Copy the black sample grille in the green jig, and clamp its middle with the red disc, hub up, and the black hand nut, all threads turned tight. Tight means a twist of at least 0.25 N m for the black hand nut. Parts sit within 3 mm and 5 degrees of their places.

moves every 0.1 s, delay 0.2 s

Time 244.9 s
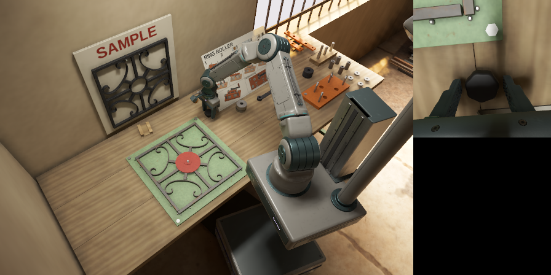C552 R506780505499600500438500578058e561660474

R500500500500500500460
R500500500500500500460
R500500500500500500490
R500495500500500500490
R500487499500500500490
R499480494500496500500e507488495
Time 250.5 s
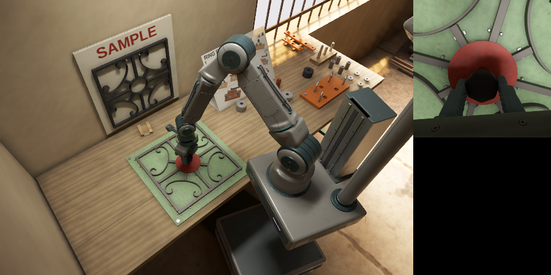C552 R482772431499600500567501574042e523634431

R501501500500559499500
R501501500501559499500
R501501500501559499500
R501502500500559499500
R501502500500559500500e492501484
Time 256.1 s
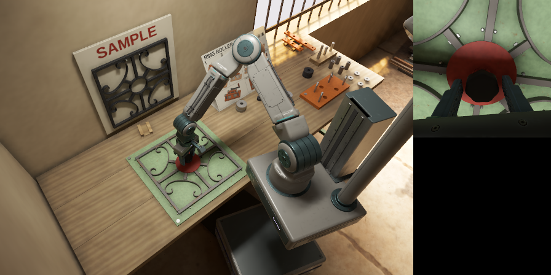C552 R482772430500600499439499421042e537653461

R500500500500502500490
R500500500500511500490
R500500500500523500500
R500500500500539500500e496493492
R500500500500551500500
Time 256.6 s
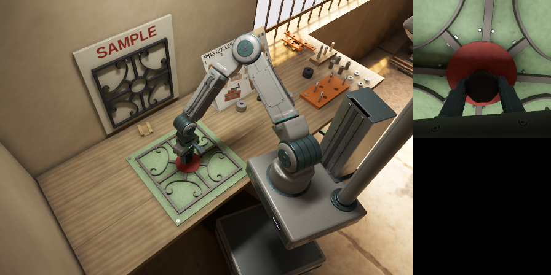C552 R482772430500600499427499431042e537651460

R500500500500557500500
R500500500500559500500e491487484
R500500500500559500500
R500501500500558500500
R501501500500558500500e491488482
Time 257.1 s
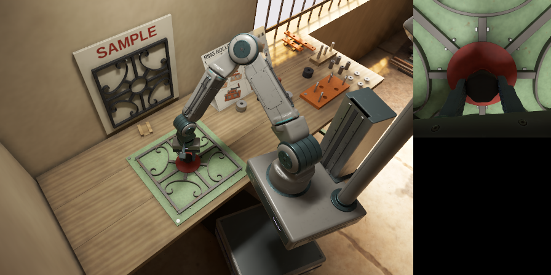C552 R482772430500600499403500523042e533645453

R501501500500559500500
R501501500500559500500
R501501500500559500500
R501501500500558500500e490491480
R501501500500558500500
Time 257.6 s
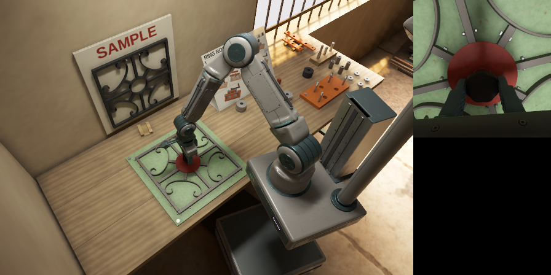C552 R482772431500600499471501596042e527639442

R501501500500559499500
R501501500500559499500
R501501500500558500500e491495479
R501501500500558500500
R501501499500559500500
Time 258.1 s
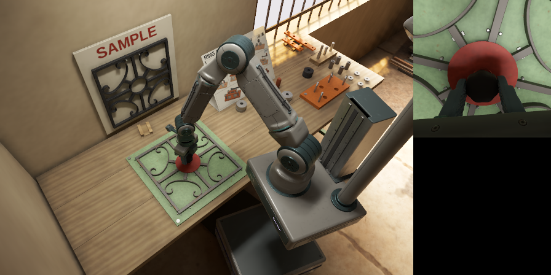C552 R482772431499600500569501573042e522635431

R501501499500559499500
R501501499500558500500e491498482
R501501499500558500500
R501501499500558500500
R501501499500559500500
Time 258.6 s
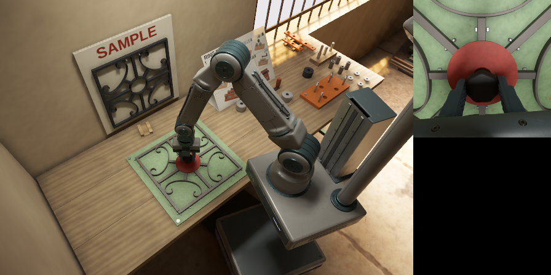C552 R482772431500600500597500477042e518633421

R501501499500559500500
R501501499500558500500e492501483
R501501499500558500500
R500501499500556500500
R500501499500544500500
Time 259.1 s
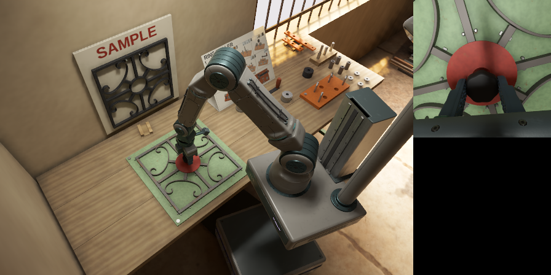C552 R482772431500600500528500404042e513633412

R500501499500529500514
R500501500500515500500
hold
R500500500
hold
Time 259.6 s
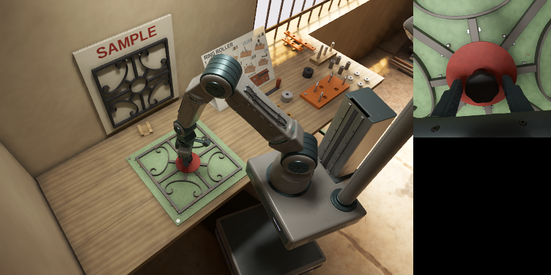C552 R482773431500600501480501402056e511634407

hold
R500500500500489500500
R500500500500476500500e505499511
R500500500500460500500
R501500500500448500500
R500499500500443500500
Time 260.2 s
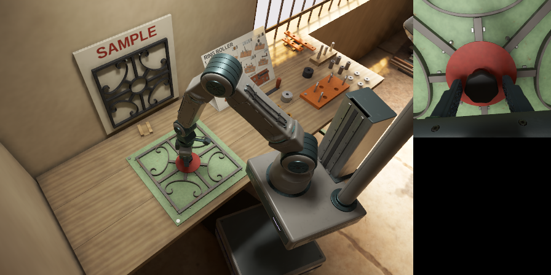C552 R482773431500600501503501400056e513634410

R500499500500442500500
R500500500500442500500e508500521
R500500500500442499500
R500500501500442499500
R500500500499442500500
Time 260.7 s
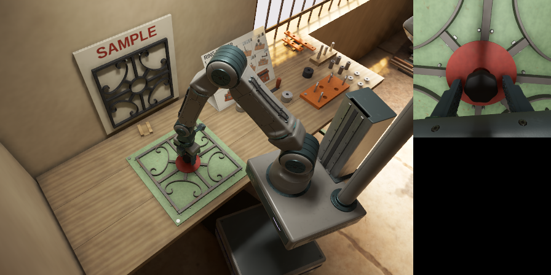C552 R482773431500600500587500451056e517633419

R500500500499442500500
R500500500500442500500e510504522
R500500500500442500500
R500500500500442500500
R500500501500442500500
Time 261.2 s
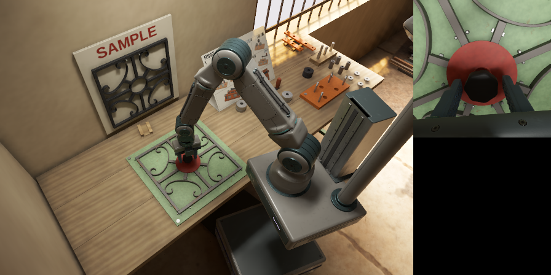C552 R482772431500600500586500551056e521635430

R500500500500442500500
R500500500500442499500e510509524
R500500500500442499500
R500500500500442500500
R500500500499442500500e511511523
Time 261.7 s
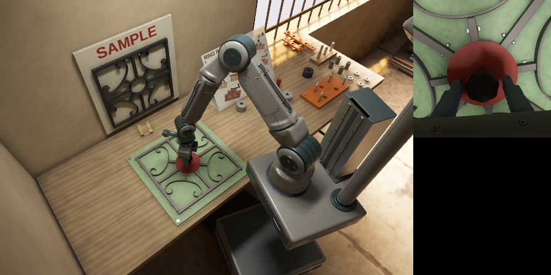C552 R482772431500600500499500600056e526639441

R500500499499442500500
R500501500500442500500e511513522
R500501499500442500500
R500500500500442500500
R500500501500442500500e509513518
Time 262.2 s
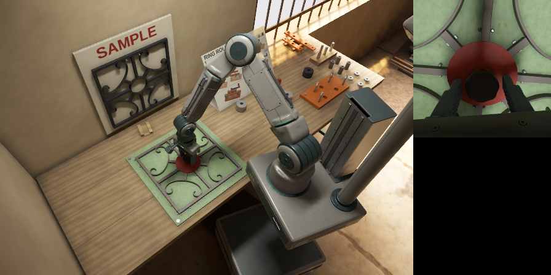C552 R482772430500600499413500549056e532645452

R500500500500441500500
R500500500500441500500e509514516
R500500500500444500500
R500500499500456500500
R500500500500470500500
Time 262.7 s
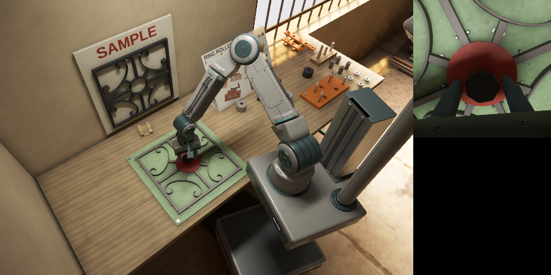C552 R482772430500600499414500449056e536652460

R500500499500485500500e502505505
hold
hold
hold
R500500500500500500460
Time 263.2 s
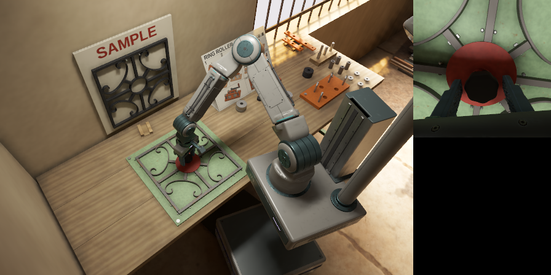C552 R482772430500600500438500421056e537654462

R500500501500500500460
R500500500500500500460
hold
hold
R500500500500500500460
R500500500500502500490
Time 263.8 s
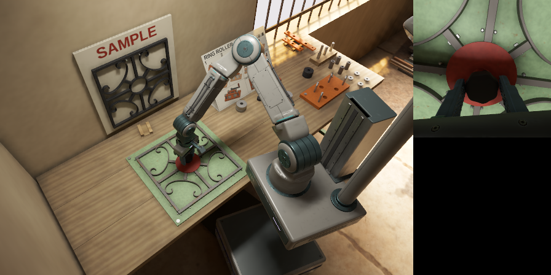C552 R482772430500600500439500421042e537653462

R500500500500511500490
R500500500500523500490
R500500500500539500500
R500500500500551500500e495489489
R500500500500557500500
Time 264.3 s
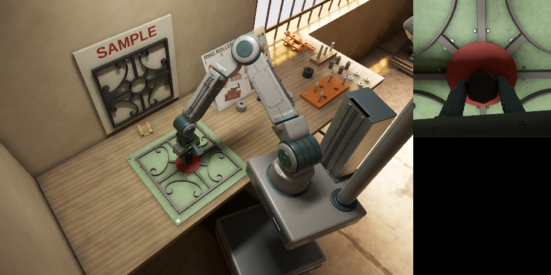C552 R482772430500600499417500444042e536651460

R500500500500558500500
R500500500500558500500e492487484
R500500500501559500500
R500500500501559500500e491488482
R501500500501559500500
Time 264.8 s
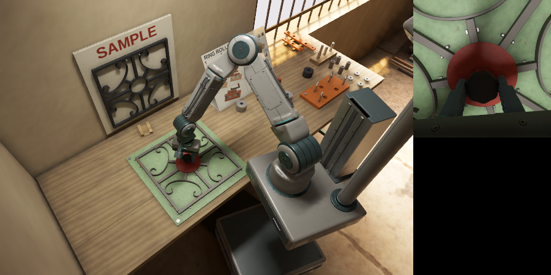C552 R481773430500600499410501543042e532645452

R501500500500558500500
R501500500500558500500
R501500500501559500500e489489478
R501500500501559500500
R501500500501558500500
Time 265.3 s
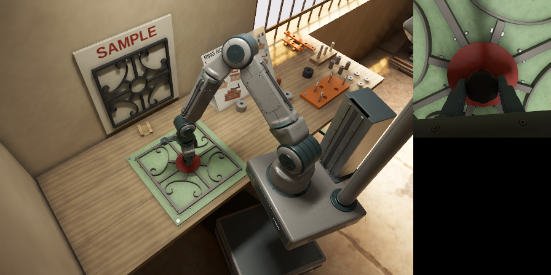C552 R481773431500600499492501600042e527639441

R501500500501558499500
R501500500501559499500
R501500499501559499500
R501500499501558499500e491496480
R501500499500558499500
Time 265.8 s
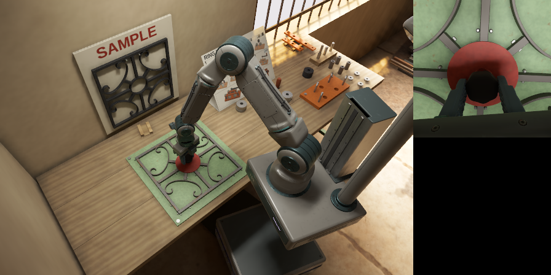C552 R481773431499600499583501556042e521635430

R501500499500558499500
R501500499500558499500
R501500499500558499500
R501500499500559499500
R501500499500559499500
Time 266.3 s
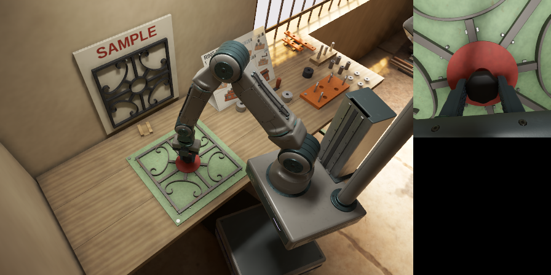C552 R482773431499600500590501457042e517634420

R500500499500558499500e492500482
R500500499500558499500
R500500499500556499500
R500500499500544500500
R500500499500529500514
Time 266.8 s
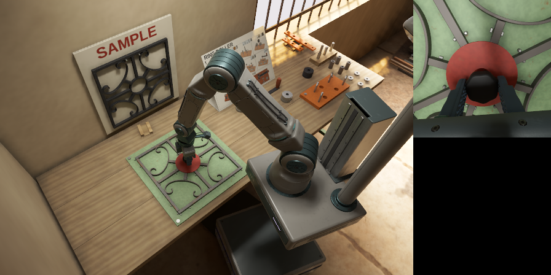C552 R482773431500600501508501400042e513634410

R500500500500514500500
R500500500500505500500
hold
hold
hold
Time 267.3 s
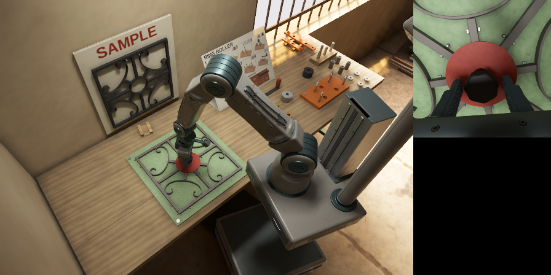C552 R482773431500600501480501402056e511634407

R500500500500488500500
R500500500500475500500
R500500500500460500500e506498516
R500500500500449500500
R500500500499443500500
R500500500499442500500
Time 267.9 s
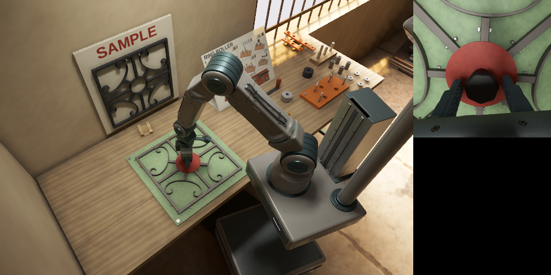C552 R482773431500600501522501403056e513634413

R500500500500442500500
R500500500500442500500e509501519
R500500500500442500500
R500499501500442500500
R500499500500442500500
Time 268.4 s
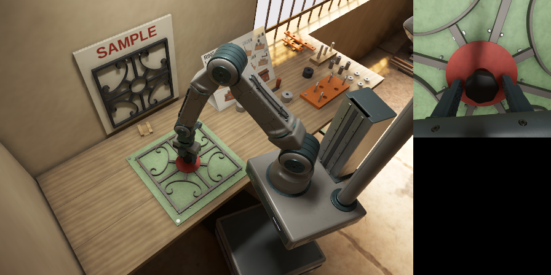C552 R482773431500600500596500470056e518634422

R500500499500442499500e509504523
R500501500500442499500
R500500501499443500500
R500500500499442500500
R501500500500442500500
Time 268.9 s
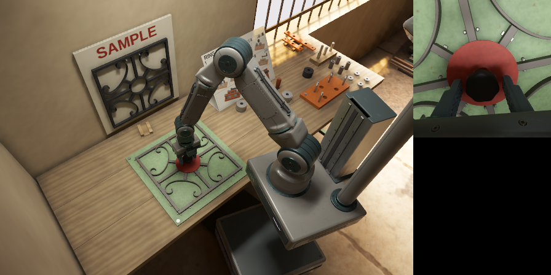C552 R482773431500600500573500568056e522636433

R500500500500442500500e510508522
R500500500500442500500
R500500500500442500500
R500500500500442500500e511512522
R500500499500442500500
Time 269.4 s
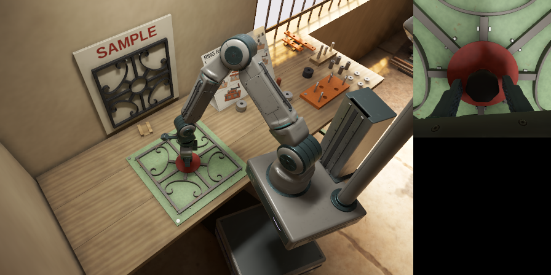C552 R482773431500600500478500598056e528640444

R500500501500442500500
R500500500500442500500e510513520
R499500500500442500500
R500500500500442500500
R500500499500442500500e508514517
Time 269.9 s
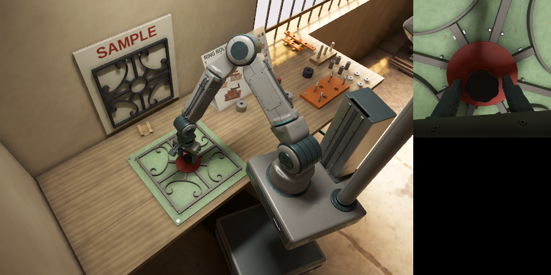C552 R482773430500600499405500530056e533647454

R500500499500442500500
R500500501500444500500
R500500500500455500500e507511511
R500500499500470500500
R500500500500485500500
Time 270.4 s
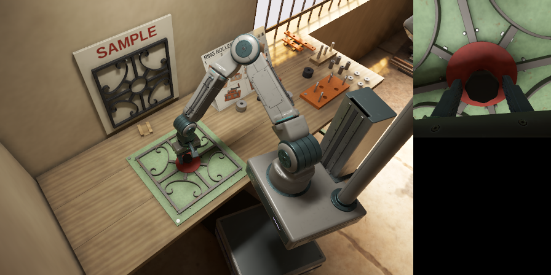C552 R481773430500600499424499435056e537653461

hold
R500500500
hold
R500500500500500500460
R500500500500500500460
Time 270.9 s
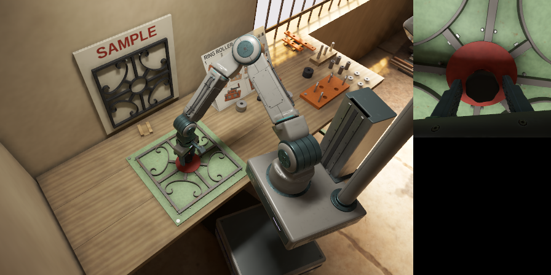C552 R482773430500600499438499421056e537654462

R500500500500500500460
R500500500500500500490
R500500500500502500490
R500500500500511500490
R500500500500523500500
R500500500500539500500e496492492
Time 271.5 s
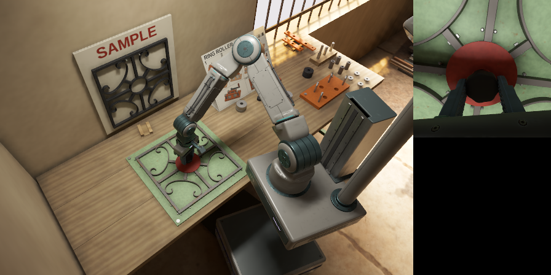C552 R481773430500600499436499423042e537653462

R500500500500551500500
R500500500500557500500
R500500500500558500500e492488486
R500500500500558500500
R500500500500558500500
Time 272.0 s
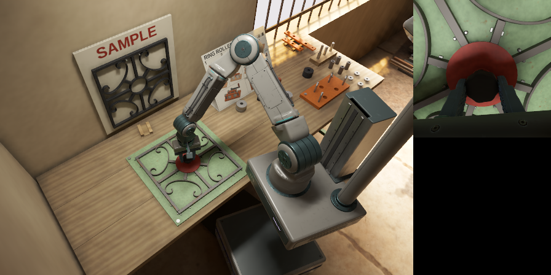C552 R482773430500600499400500492042e534648456

R500500500500559500500e491487482
R500500500500559500500
R500500500500559500500
R500500500501558500500e490489479
R501500500500558499500
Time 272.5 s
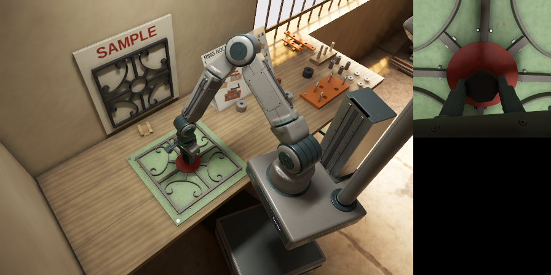C552 R482773431500600499443501582042e529641446

R501500500500558500500
R501500500500558500500
R501500500500559500500
R501500500500559499500e490494479
R501500500500558499500
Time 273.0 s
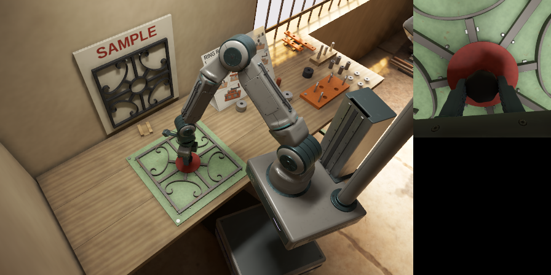C552 R482773431499600499543501590042e523637435

R501500500500558500500
R501500500500558500500
R501500500500558500500e491497482
R501500500500558499500
R501500499500559499500
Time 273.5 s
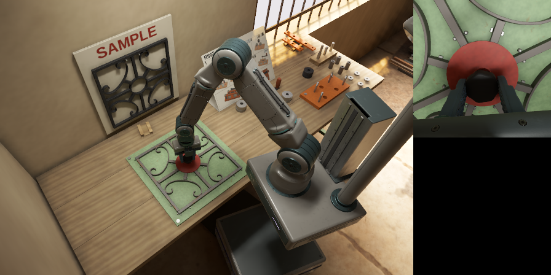C552 R482773431500600499600501508042e519634425

R501500499500559499500
R501500499500558499500e493500482
R501500500500558499500
R501500500500558499500
R501500500500556499500
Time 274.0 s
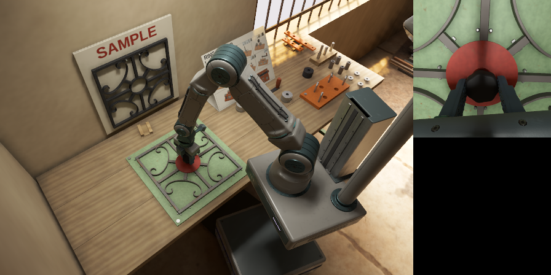C552 R482773431499600500557500418042e515634415

R500500499500546500500e494501487
R500500499500533500500
R501500500500518500500
hold
hold
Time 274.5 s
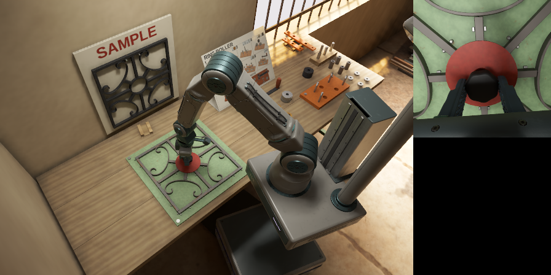C552 R482773431500600500485500401042e512634409

R500500500500503500514
hold
hold
hold
hold
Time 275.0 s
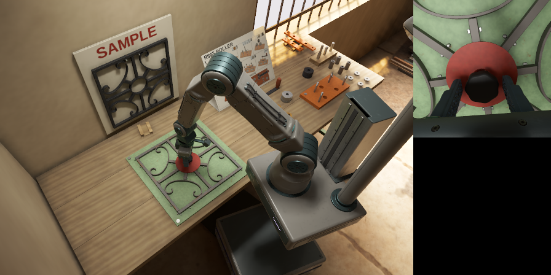C552 R482773431500600500482500402056e512634409

hold
R500492500
R500483499500499500500
R502470499500497500500
R503462498500493500500
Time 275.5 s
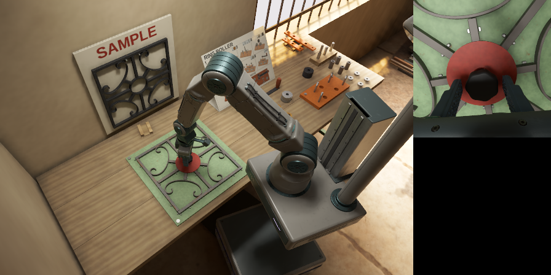C552 R482770431500600500481500402056e514632408

R505455498500488500500
R508453497500482499500
R511450495500476499500
R512449494500472500500
R512451494500471500500
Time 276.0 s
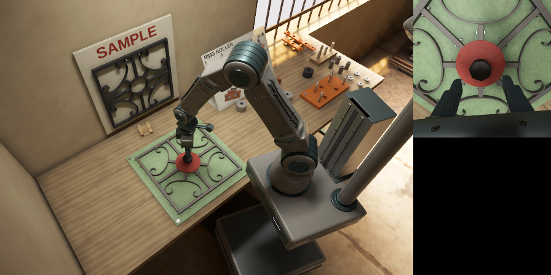C552 R485747430500600500507500400056e531618401

R512456495500473499500
R509467496500479499500
R506478497500486500500
R503489499500493500500
hold
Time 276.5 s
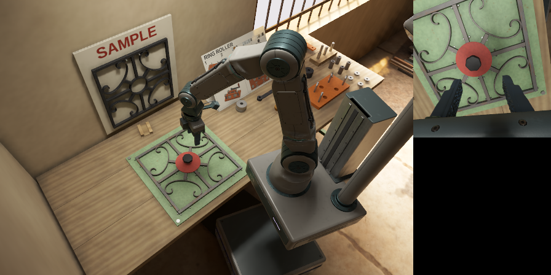C552 R490727427500600501547501412056e549610398

hold
hold
hold
hold
hold
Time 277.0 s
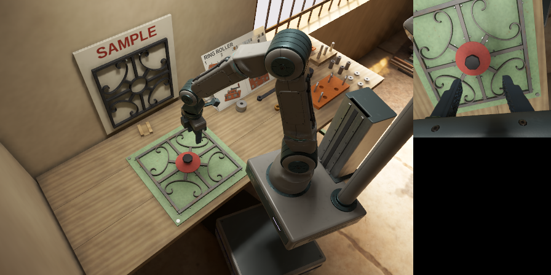C552 R490726427500600501549501413056e550609398

hold
hold
hold
hold
hold
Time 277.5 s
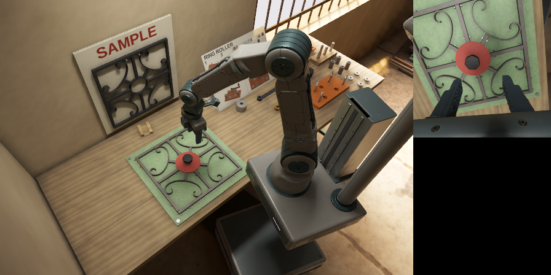C552 R490726427500600501549501413056e550609398

done
